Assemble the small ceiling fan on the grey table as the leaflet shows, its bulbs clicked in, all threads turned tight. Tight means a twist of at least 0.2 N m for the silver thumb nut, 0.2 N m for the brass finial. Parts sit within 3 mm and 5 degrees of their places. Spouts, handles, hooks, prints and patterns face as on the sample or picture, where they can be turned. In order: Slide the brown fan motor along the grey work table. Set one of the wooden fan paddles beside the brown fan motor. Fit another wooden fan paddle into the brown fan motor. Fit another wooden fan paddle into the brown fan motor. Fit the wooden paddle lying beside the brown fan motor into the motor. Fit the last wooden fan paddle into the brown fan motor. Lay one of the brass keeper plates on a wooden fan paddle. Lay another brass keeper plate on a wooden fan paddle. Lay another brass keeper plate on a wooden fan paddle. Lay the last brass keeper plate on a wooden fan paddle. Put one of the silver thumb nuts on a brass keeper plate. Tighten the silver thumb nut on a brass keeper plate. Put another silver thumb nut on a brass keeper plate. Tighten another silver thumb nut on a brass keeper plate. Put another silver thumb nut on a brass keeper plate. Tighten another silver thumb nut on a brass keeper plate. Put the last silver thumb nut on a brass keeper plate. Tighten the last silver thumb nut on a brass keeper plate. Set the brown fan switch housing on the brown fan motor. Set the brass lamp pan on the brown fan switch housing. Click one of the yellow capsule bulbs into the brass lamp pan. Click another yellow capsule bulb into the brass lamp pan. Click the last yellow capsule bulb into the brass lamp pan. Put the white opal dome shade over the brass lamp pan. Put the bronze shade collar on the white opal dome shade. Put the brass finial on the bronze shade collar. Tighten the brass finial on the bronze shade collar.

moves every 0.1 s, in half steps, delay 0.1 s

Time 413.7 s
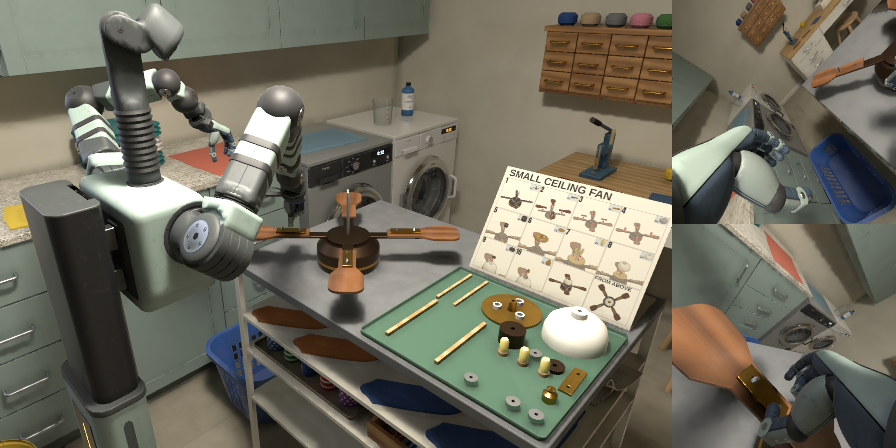C524 R466645573499600498503502600022t514516590i514563591m505536562r492534555e473549495 L416606606500600500441500419048t513491604i517430606m504430605r490429603e338562576

hold
hold
hold
Rt500498504i500503505m500500504
Rt500492510i501511511m499504519
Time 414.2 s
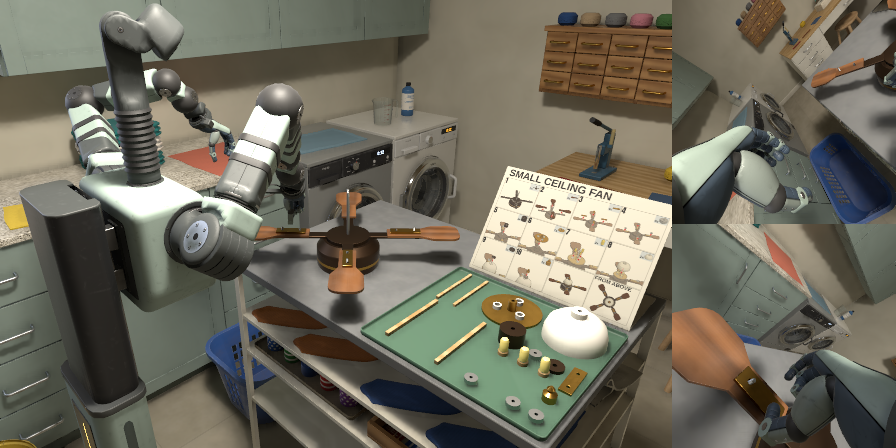C524 R466644573498600498503502600022t514516590i514563592m505536562r492534556e472549495 L416606606500600500441500419048t513491604i517430606m504430605r490429603e338562576

Rt502482513i503520512m499520535
Rt500479510i505520508m500546538
Rt500482503i505511503m501546524
Rt498490500i504505500m501536508
Ri502502499m501517500
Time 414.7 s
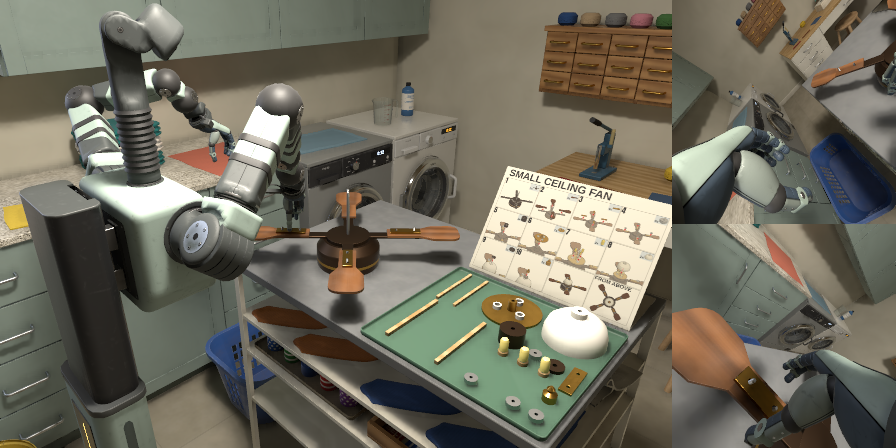C524 R466644573498600498503502600078t514493604i519587605m505579606r492534556e472549495 L416606606500600500441500419048t513491604i517430606m504430605r490429603e338562576

hold
Rt500499500
Ri500501500
hold
R499496497t500502501i500496502m500498500
R499488497m500499500
R499478497t500508502i500493502m500496501r500500499
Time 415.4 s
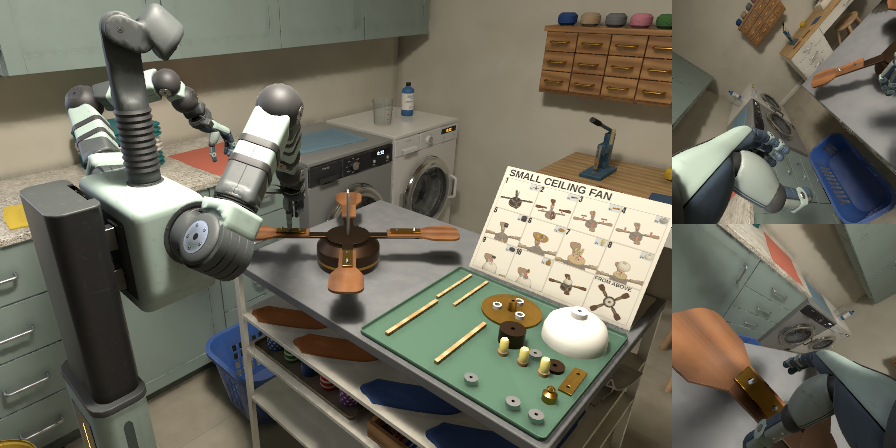C524 R466644573498600498503502600081t513489603i520589604m506589605r492534556e472549495 L416606606500600500441500419048t513491604i517430606m504430605r490429603e338562576

R500474496t500501500i500499500m500498500r500499500
R500476496t500504501r500499500
R499486497t500499500m500499500r500500501
Rm500499500
Rr500501500
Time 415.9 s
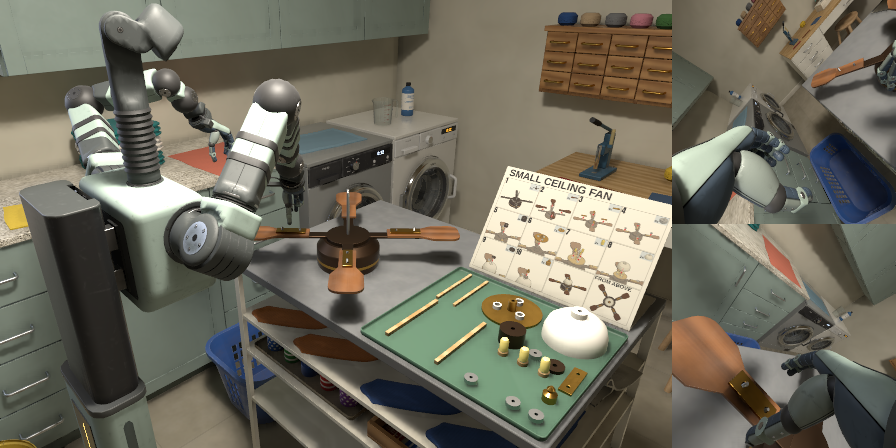C524 R466639573499600498503502600079t513494605i520585605m505586605r492533556e472546492 L416606606500600500441500419048t513491604i517430606m504430605r490429603e338562576

hold
hold
B500495500
B501488500
B503479500
B504471500
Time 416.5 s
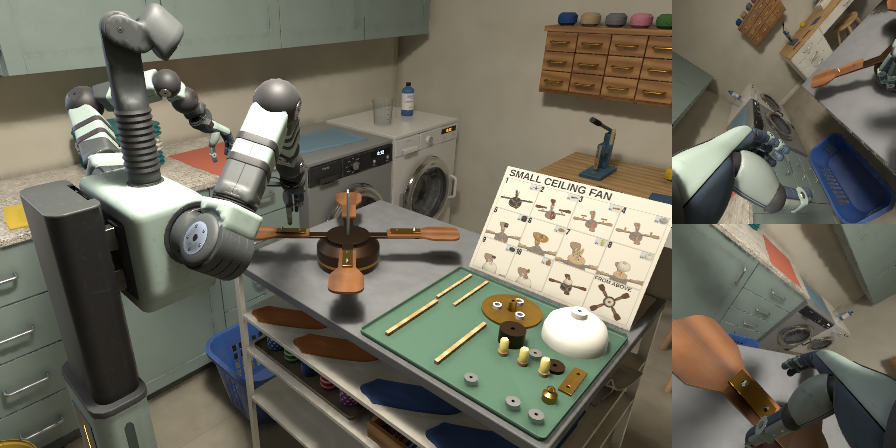C524 R467639572499600497503503600080t513493604i520586605m505586605r492534556e473546491 L416607605501600500441500419048t513491604i517430606m504430605r490429603e339561574

B504463500
B505457500
B506450500
B506445500
B506440499
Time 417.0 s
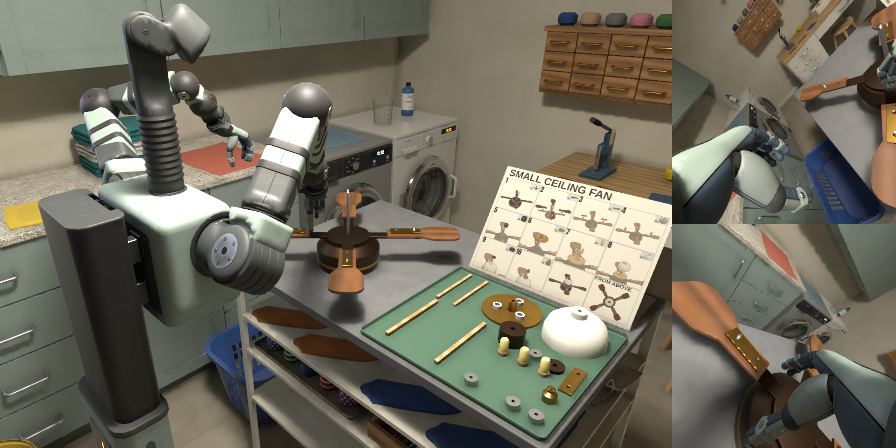C524 R484639559499600498503502600080t513493604i520586605m505586605r492534556e489546478 L433606592500600500441500419048t513491604i517430606m504430605r490429603e355561562

B507435499
B508431500
B509428500
B508428500
B508427499
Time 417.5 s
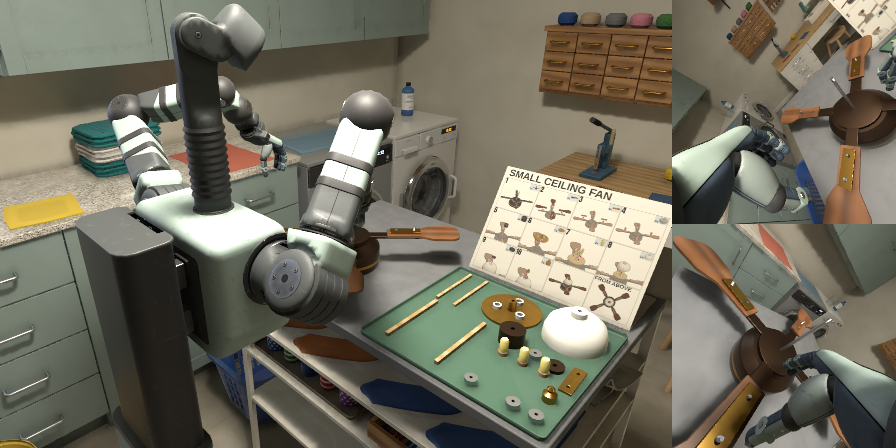C524 R511639536498600498503502600080t513493604i520586605m505586605r492534556e516546456 L460606570500600500441500419048t513491604i517430606m504430605r490429603e382561540

B508428500
B508430500
B508432500
B507435499
B507439499
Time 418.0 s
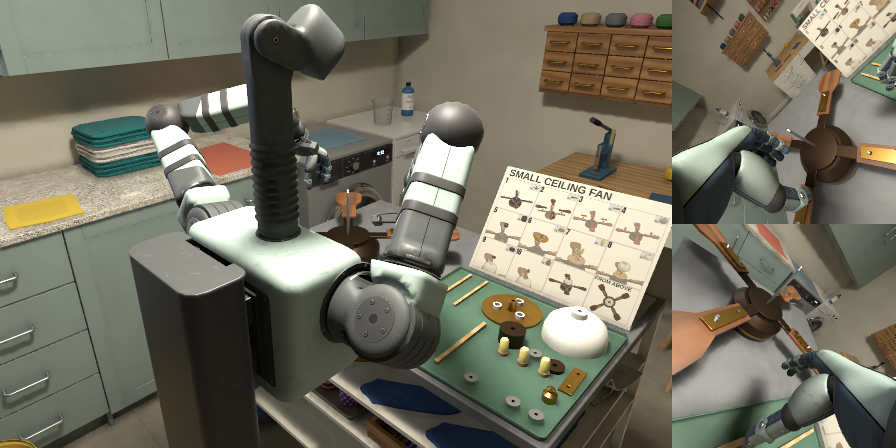C524 R540639512498600498503502600080t513493604i520586605m505586605r492534556e545546432 L490606546500600500441500419048t513491604i517430606m504430605r490429603e412562516

B506444500
B506450500
B505457500
B505463500
B503471500
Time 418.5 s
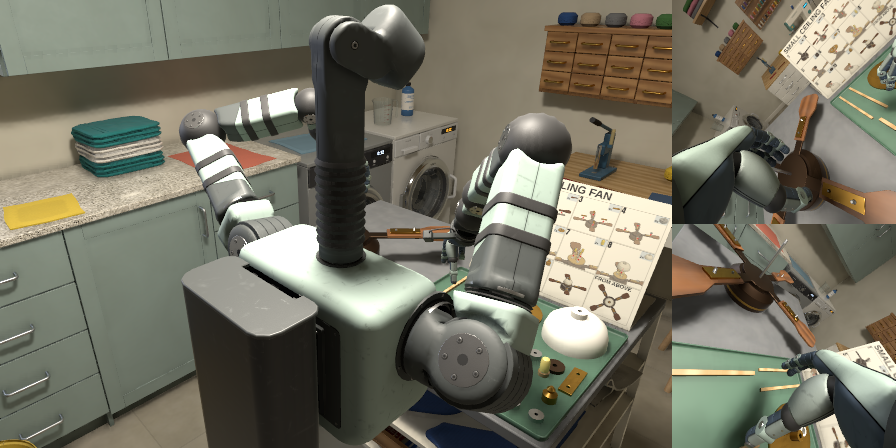C524 R563639494498600498503502600080t513493604i520586605m505586605r492534556e567546414 L512606527500600500441500419048t513491604i517430606m504430605r490429603e434562498

B502479500
B501487500
hold
hold
hold
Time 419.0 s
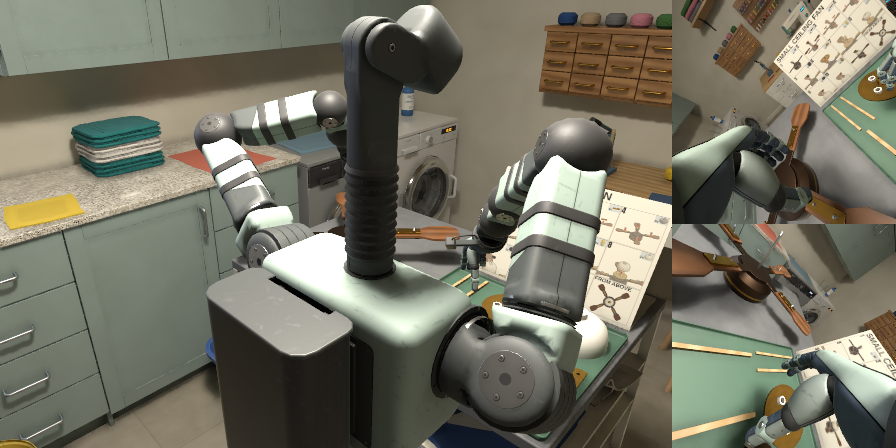C524 R570639487498600498503502600080t513493604i520586605m505586605r492534556e575546408 L520606521500600500441500419048t513491604i517430606m504430605r490429603e442562491

hold
hold
hold
hold
hold
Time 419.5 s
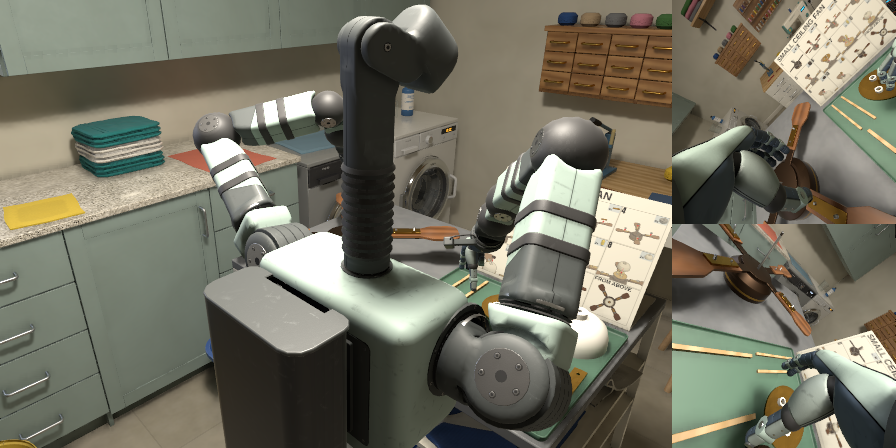C524 R570639488498600498503502600080t513493604i520586605m505586605r492534556e575546408 L520606522500600500441500419048t513491604i517430606m504430605r490429603e442562491

hold
R518506478500508500500t500502500i500497500m500498500
R542514456500518500500t500505500i500494500m500495500
R563518438503526499500t500508500i500491500m500492500
R572522432503530499500t500510500i500490500m500490500
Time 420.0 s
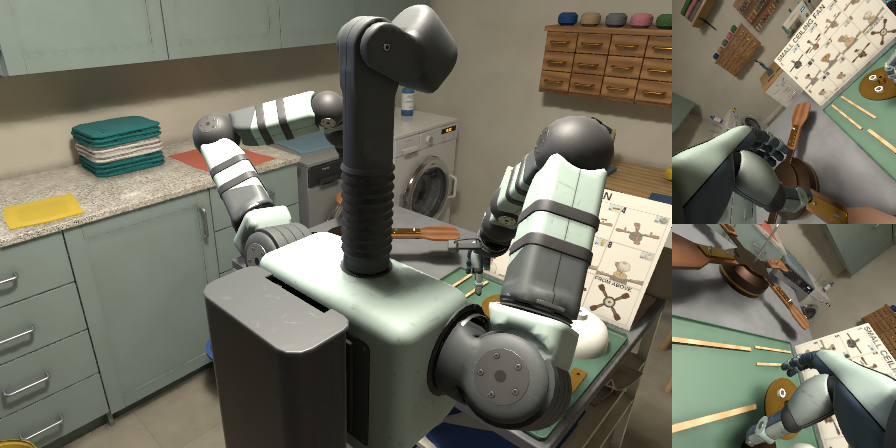C524 R574641484498600498509503600075t513496605i520582605m505584605r492534556e577546406 L519606522500600500441500419048t513491604i517430606m504430605r490429603e442562491

R574524428501532498500t500511500i500490500m500489500 L500498496
R574526428500532500500t499511500i500489500m500488500
R574526428500532500500t500511500i500489500m500488500
R574526428501532498500t500502500i500499500m500499500
R576526425499532497500t501510499i500495500m500495499r500500498
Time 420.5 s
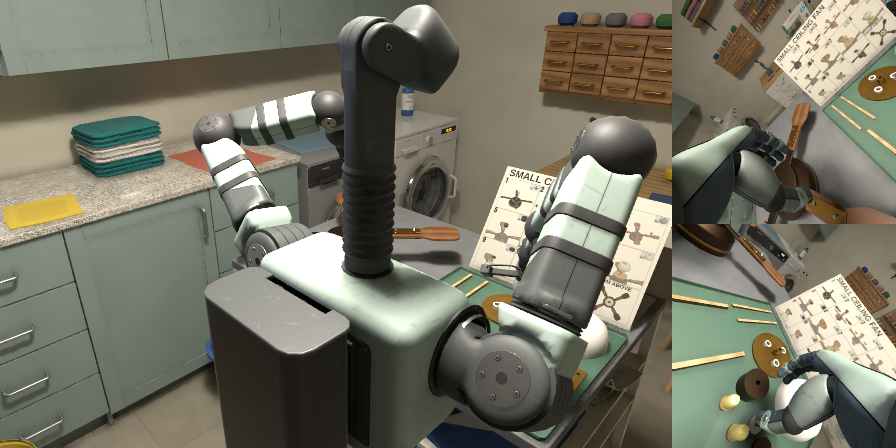C524 R593647467498600499536501593044t513511605i520566605m505567605r492534556e585544398 L520606521500600500441500419048t513491604i517430606m504430605r490429603e442562491

R573526426499532497500t500500499i500498500m500498500r500499500
R571530429501532498500t500503500m500496500
R564536436500532500500t500506499i500495499m500496499r500500501
R541540457500526500500t499500500i500499500m500499500
R520540480501520498500t499500500
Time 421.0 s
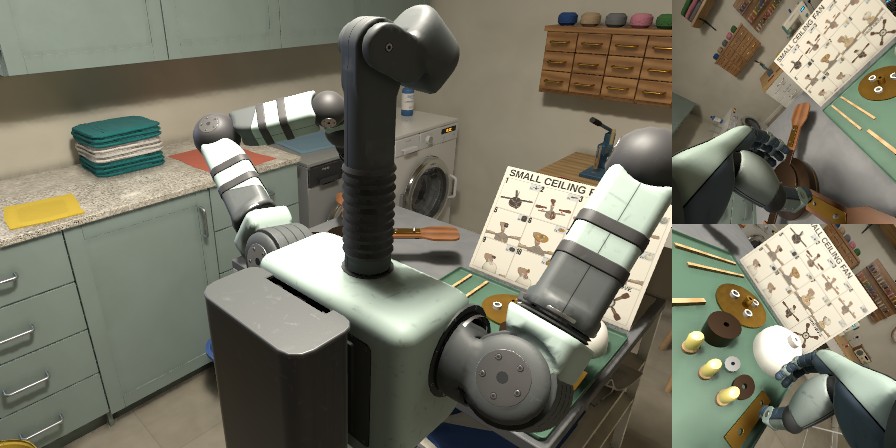C524 R612655449500600500562500579034t513516604i520562605m505563605r492533555e593547393 L520606521500600500441500419048t513491604i517430606m504430605r490429603e442562491

R505526492i500502500
R499510497t500499500
hold
R499498497500500500500
R499502497
